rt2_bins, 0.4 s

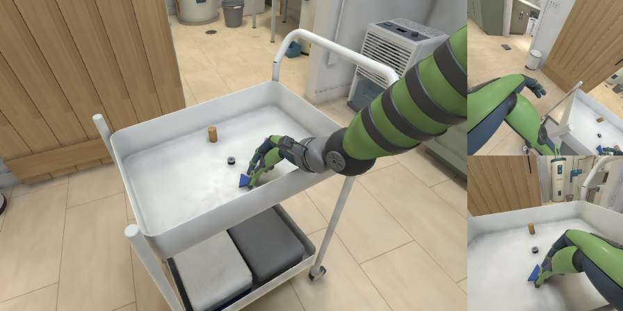R 750 -51 701, 20 55 -81, 95 -32 2, 9, tips 17 23 147, 15 61 144, 6 35 81. L 521 296 921, 53 -58 -61, -63 -76 18, 118, tips 15 27 141, 23 -110 144, 6 -110 144. Camera 368 115 1171, 69 -22 -69, -35 -93 -5

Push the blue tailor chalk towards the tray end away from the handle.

0 138 153 128 130 127 132 245 129 128 127 128 128 128 128 128 128 128 128 128 128 128 128 0 128 128 128 128 128 128 128 128 128
